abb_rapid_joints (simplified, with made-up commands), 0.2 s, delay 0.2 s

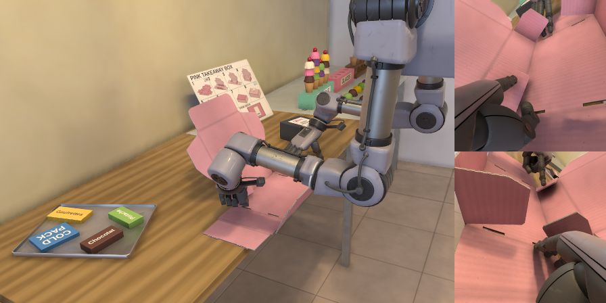R joints -10 9 108 41 -77 -59, 371 -225 787, 2 0 -100, 49 87 1, 96, tips 17 -27 117, 28 125 114, 5 132 118, -18 122 115, -42 112 96. L joints -2 -2 102 33 -81 -60, 408 155 792, -1 -5 -100, -49 87 -4, 0, tips 33 -78 96, 31 -148 91, 5 -36 68, -11 -33 63, -25 -30 62. Torso joints 518. Base. Camera -138 1013 1387, 52 -77 -37, -84 -53 -6
T_ROB_R: MoveAbsJ [-9.9,9.3,107.9,40.6,-76.8,-59.4], v10, fine, tool0;
T_ROB_R: g_MoveTo 96.0;
T_ROB_R: Set_thumb [17.1,-26.5,116.9];
T_ROB_R: Set_index [28.1,125.1,114.3];
T_ROB_R: Set_middle [5.0,131.7,118.3];
T_ROB_R: Set_ring [-17.6,121.8,115.3];
T_ROB_R: Set_little [-42.0,112.0,95.8];
T_ROB_L: MoveAbsJ [-2.4,-1.9,102.0,32.8,-81.3,-60.3], v10, fine, tool0;
T_ROB_L: g_MoveTo 0.0;
T_ROB_L: Set_thumb [33.5,-78.3,95.8];
T_ROB_L: Set_index [30.9,-147.6,91.4];
T_ROB_L: Set_middle [5.0,-36.1,67.9];
T_ROB_L: Set_ring [-10.7,-33.0,62.7];
T_ROB_L: Set_little [-25.4,-29.8,61.7];
Set_torso [518.0];
Set_base [0.0,0.0,0.0];

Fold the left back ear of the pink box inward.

T_ROB_R: MoveAbsJ [-9.5,8.1,105.3,38.6,-76.7,-60.1], v60, fine, tool0;
T_ROB_R: Set_thumb [16.2,-16.6,121.6];
T_ROB_R: Set_index [28.6,125.5,114.3];
T_ROB_R: Set_middle [5.0,121.1,124.1];
T_ROB_R: Set_ring [-17.1,121.1,115.8];
T_ROB_R: Set_little [-42.5,111.9,95.8];
T_ROB_L: MoveAbsJ [-1.3,-3.2,99.0,31.2,-79.8,-59.6], v60, fine, tool0;
T_ROB_L: Set_thumb [33.4,-78.4,95.8];
T_ROB_L: Set_index [29.9,-140.8,100.3];
T_ROB_L: Set_middle [5.0,-40.0,64.1];
T_ROB_L: Set_ring [-10.9,-37.1,58.7];
T_ROB_L: Set_little [-26.7,-33.1,56.7];
Set_torso [516.7];
Set_base [-0.1,0.1,0.0];
